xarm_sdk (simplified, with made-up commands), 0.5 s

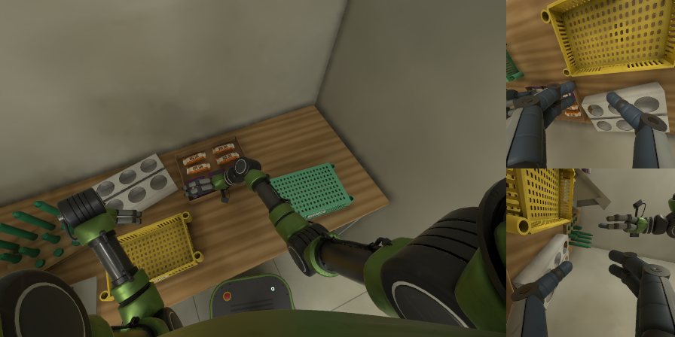R 479 172 203, -20 98 -6, -27 0 96, 53, tips 0 -36 145, 12 34 147, -12 34 147. L 388 362 237, 17 -28 -95, 6 96 -27, 46, tips 0 32 146, 12 -31 146, -12 -31 146. Base. Camera 101 -7 973, 50 -7 -86, -14 -99 0
right.set_servo_cartesian([479.2, 172.1, 202.6, 93.3, 15.6, -167.6])
right.set_gripper_position(355)
right.move_thumb(0.0, -35.6, 145.3)
right.move_index(11.5, 34.2, 146.6)
right.move_middle(-11.5, 34.2, 146.6)
left.set_servo_cartesian([387.6, 362.1, 237.3, -164.1, 10.6, 179.6])
left.set_gripper_position(309)
left.move_thumb(0.0, 32.2, 145.7)
left.move_index(11.5, -30.7, 146.3)
left.move_middle(-11.5, -31.0, 146.3)
base.move(0.0, 0.0, 0.0)

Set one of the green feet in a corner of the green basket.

right.set_servo_cartesian([478.7, 172.4, 202.7, 93.3, 15.7, -167.7])
right.set_gripper_position(357)
right.move_index(11.5, 34.9, 146.5)
right.move_middle(-11.5, 34.8, 146.6)
left.set_servo_cartesian([387.1, 362.3, 237.3, -164.1, 10.6, 179.6])
left.set_gripper_position(308)
left.move_thumb(0.0, 32.4, 145.6)
left.move_index(11.5, -30.8, 146.2)
left.move_middle(-11.5, -31.1, 146.3)
base.move(20.6, 76.1, 0.2)
